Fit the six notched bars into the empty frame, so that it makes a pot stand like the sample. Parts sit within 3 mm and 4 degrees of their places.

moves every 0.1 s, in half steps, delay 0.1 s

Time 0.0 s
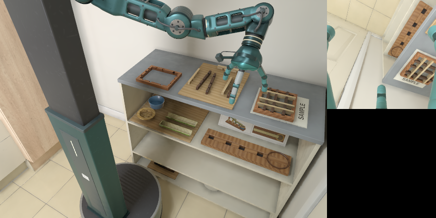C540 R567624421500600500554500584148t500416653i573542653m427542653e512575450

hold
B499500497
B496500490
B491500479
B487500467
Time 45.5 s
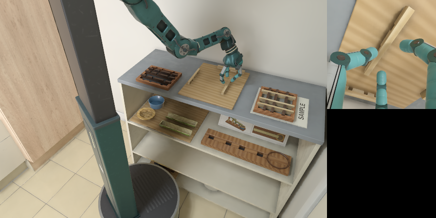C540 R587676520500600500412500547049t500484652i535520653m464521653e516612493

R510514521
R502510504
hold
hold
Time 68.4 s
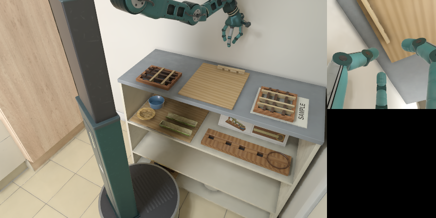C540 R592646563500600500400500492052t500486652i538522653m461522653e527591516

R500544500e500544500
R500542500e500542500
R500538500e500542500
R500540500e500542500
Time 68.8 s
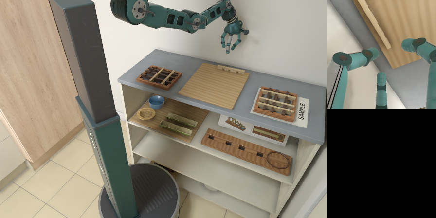C540 R592655563500600500400500492052t500486652i538522653m461522653e527600516

R500542500e500542500
R500540500e500540500
R500540500e500540500
R500540500e500542500
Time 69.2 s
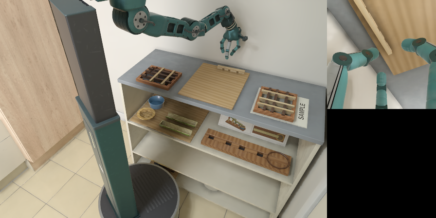C540 R592664563500600500400500492052t500486652i538522653m461522653e527608516

R500540500e500542500
R500540500e500542500
R500542500e500542500
R500542500e500542500
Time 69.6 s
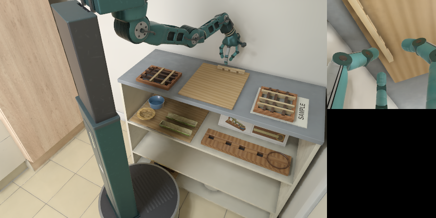C540 R592673563500600500400500492052t500486652i538522653m461522653e527617516

R500536500e500542500
R500524500e502536500
hold
hold
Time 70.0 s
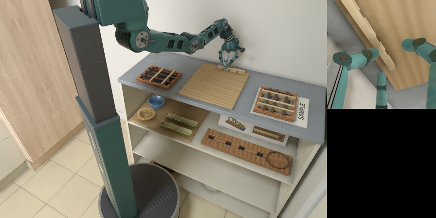C540 R592678563500600500400500492052t500486652i538522653m461522653e527624516

hold
hold
hold
Rt500493500i495497500
Rt500495499i496498502
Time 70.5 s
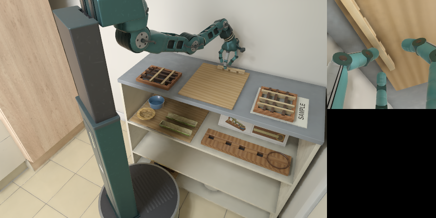C540 R592678563501600500400500492052t500486652i538522653m461522653e527624516

Rt500495499i496498502
Rt500493500i496498502
Rt500492500i496498501
Rt500491501i495497501
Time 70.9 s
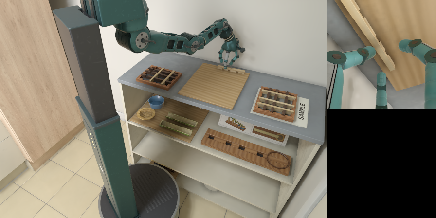C540 R592678563500600500400500492054t500477652i533519655m461522653e527624516

Rt500490501i494497500
Rt500490501i494496500
Rt500490500i493496499
Rt500490500i493496499
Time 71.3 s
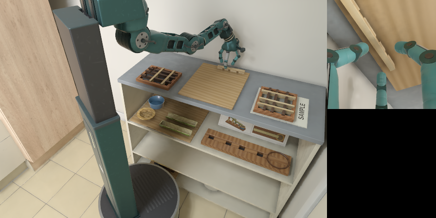C540 R592678563500600500400500492057t500465653i527515655m461522653e527624516

Rt500492500i493496499
Ri493496499
R500502498i493496499
R500510496i493496498
